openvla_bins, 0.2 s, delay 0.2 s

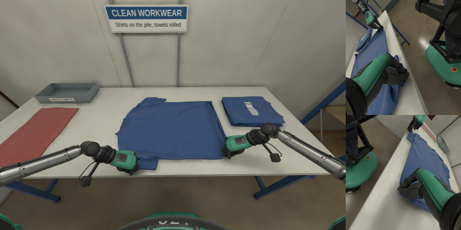R 281 204 612, 1 70 71, -100 -5 6, 0, tips 14 44 125, 23 45 124, 6 55 126, -10 43 56, -22 42 51. L -190 262 564, -1 70 71, -100 2 -3, 0, tips 15 -41 125, 23 -45 124, 7 -50 126, -10 -42 56, -22 -41 51. Base. Head 0 43. Camera 1408, 0 -71 -71

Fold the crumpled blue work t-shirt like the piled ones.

131 125 125 128 128 128 0 128 128 128 128 128 128 128 128 128 128 128 128 128 128 128 127 126 121 128 128 128 0 128 128 128 128 128 128 128 128 128 128 128 128 128 128 128 128 128 128 128 128
